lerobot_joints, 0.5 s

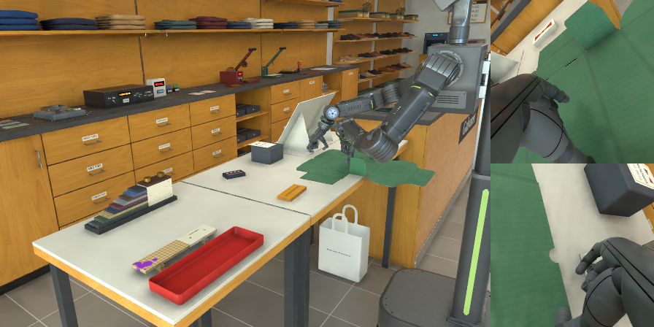R joints 56 15 -69 53 59 -53 -4, 616 -74 824, -16 -13 -98, 77 61 -20, 28, tips 13 11 90, 13 67 92, 5 36 62, -8 34 56, -18 33 50. L joints 26 31 -52 104 57 -61 -30, 417 30 841, 1 -3 -100, -22 98 -3, 61, tips 13 11 103, 13 -89 104, 5 -37 62, -8 -34 56, -18 -33 50. Torso joints 789. Base. Camera -145 1663 1372, 54 -78 -31, -83 -56 -3
{"right_j1.pos": 56.3, "right_j2.pos": 14.7, "right_j3.pos": -69.0, "right_j4.pos": 52.6, "right_j5.pos": 59.0, "right_j6.pos": -53.4, "right_j7.pos": -4.2, "right_grip.pos": 35, "right_thumb_x.pos": 12.7, "right_thumb_y.pos": 10.7, "right_thumb_z.pos": 90.5, "right_index_x.pos": 13.0, "right_index_y.pos": 67.2, "right_index_z.pos": 91.5, "right_middle_x.pos": 5.3, "right_middle_y.pos": 36.3, "right_middle_z.pos": 62.4, "right_ring_x.pos": -8.4, "right_ring_y.pos": 33.6, "right_ring_z.pos": 55.7, "right_little_x.pos": -18.1, "right_little_y.pos": 33.0, "right_little_z.pos": 50.1, "left_j1.pos": 26.0, "left_j2.pos": 30.7, "left_j3.pos": -51.6, "left_j4.pos": 103.7, "left_j5.pos": 57.4, "left_j6.pos": -61.3, "left_j7.pos": -30.3, "left_grip.pos": 76, "left_thumb_x.pos": 12.5, "left_thumb_y.pos": 10.8, "left_thumb_z.pos": 103.1, "left_index_x.pos": 12.5, "left_index_y.pos": -88.8, "left_index_z.pos": 103.9, "left_middle_x.pos": 4.8, "left_middle_y.pos": -36.8, "left_middle_z.pos": 62.1, "left_ring_x.pos": -8.3, "left_ring_y.pos": -33.6, "left_ring_z.pos": 55.6, "left_little_x.pos": -18.1, "left_little_y.pos": -33.0, "left_little_z.pos": 50.3, "t1.pos": 789.4, "forward.pos": 0.0, "left.pos": 0.0, "turn_left.pos": 0.0}

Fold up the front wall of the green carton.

{"right_j1.pos": 56.2, "right_j2.pos": 14.8, "right_j3.pos": -69.1, "right_j4.pos": 52.6, "right_j5.pos": 58.8, "right_j6.pos": -53.2, "right_j7.pos": -4.0, "right_grip.pos": 36, "right_thumb_x.pos": 12.8, "right_thumb_y.pos": 10.7, "right_thumb_z.pos": 90.4, "right_index_x.pos": 12.9, "right_index_y.pos": 67.3, "right_index_z.pos": 91.5, "right_middle_x.pos": 4.4, "right_middle_y.pos": 36.3, "right_middle_z.pos": 62.6, "right_ring_x.pos": -8.5, "right_ring_y.pos": 33.7, "right_ring_z.pos": 56.4, "right_little_x.pos": -17.9, "right_little_y.pos": 33.0, "right_little_z.pos": 50.7, "left_j1.pos": 24.8, "left_j2.pos": 29.8, "left_j3.pos": -52.4, "left_j4.pos": 100.2, "left_j5.pos": 56.9, "left_j6.pos": -58.4, "left_j7.pos": -32.9, "left_grip.pos": 75, "left_thumb_x.pos": 12.5, "left_thumb_y.pos": 10.9, "left_thumb_z.pos": 103.4, "left_index_x.pos": 12.6, "left_index_y.pos": -88.8, "left_index_z.pos": 104.0, "left_middle_x.pos": 4.8, "left_middle_y.pos": -36.0, "left_middle_z.pos": 62.2, "left_ring_x.pos": -8.3, "left_ring_y.pos": -33.7, "left_ring_z.pos": 55.5, "left_little_x.pos": -17.9, "left_little_y.pos": -33.0, "left_little_z.pos": 50.3, "t1.pos": 789.4, "forward.pos": -0.2, "left.pos": 0.0, "turn_left.pos": 0.0}
